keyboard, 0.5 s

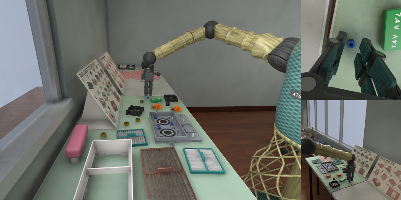R -2 380 1116, 0 100 0, 11 0 -99, 26. Base. Camera 426, 1 36 93, 100 -4 0

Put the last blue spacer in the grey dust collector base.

> f22 s1
